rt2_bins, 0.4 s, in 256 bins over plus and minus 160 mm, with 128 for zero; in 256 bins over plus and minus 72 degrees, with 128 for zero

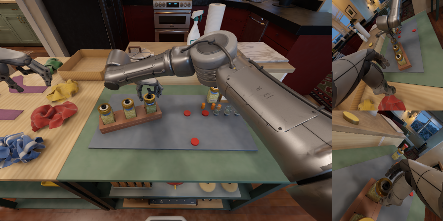R 673 87 150, 0 0 -100, 39 -92 0, 68, tips 12 8 134, 26 93 136, 7 92 135, -11 45 66. L 545 481 305, 0 0 -100, -54 84 0, 67, tips 12 -9 134, 25 -93 136, 7 -93 135, -11 -43 71. Base. Head 0 46. Camera 136 4 600, 69 0 -72, 0 -100 0

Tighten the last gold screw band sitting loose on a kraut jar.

0 129 128 128 128 128 183 89 128 128 128 127 128 128 128 128 128 128 128 130 128 128 128 128 128 128 88 128 128 128 128 128 128 128 128 128 128 128 128 128 128 128 128 128
